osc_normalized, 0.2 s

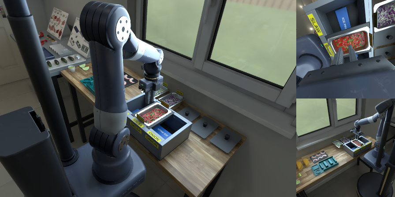R 352 104 1050, -1 -1 -100, 100 0 -1, 20. Base. Camera -154 -382 1565, 58 57 -59, 73 -68 6

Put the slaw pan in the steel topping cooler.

[0.312, 0.089, -0.058, -0.002, -0.009, 0.000, 0.63, 0.000, 0.000, 0.000]
